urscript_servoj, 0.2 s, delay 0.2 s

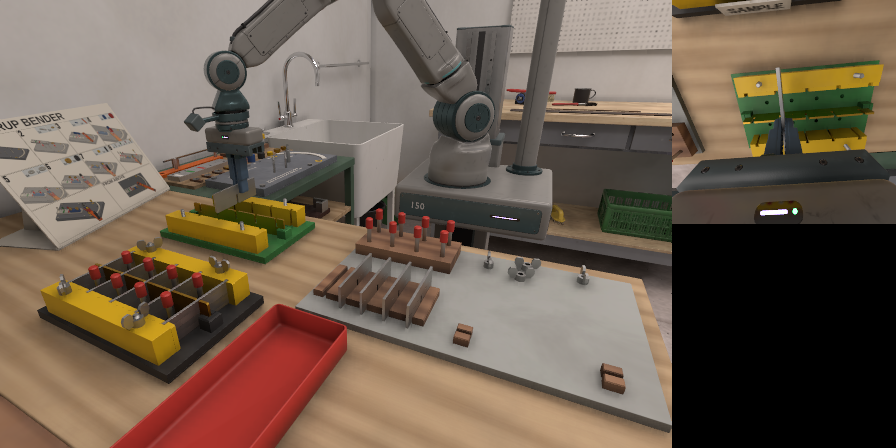R joints 47 33 6 94 -4 53 -39, 458 -368 128, 0 0 -100, -1 -100 0, 3. Torso joints 504. Base. Camera 1043 167 371, -81 -43 -40, -46 89 -3
servoj([0.8156, 0.5818, 0.0984, 1.6353, -0.0698, 0.9312, -0.6788])
rq_move(247)
set_torso([0.504])
set_base([0.000, 0.000, 0.0000])

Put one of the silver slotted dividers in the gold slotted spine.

servoj([0.9480, 0.7072, 0.0805, 1.3978, -0.0644, 1.0383, -0.8402])
rq_move(255)
set_base([0.000, 0.000, 0.0001])
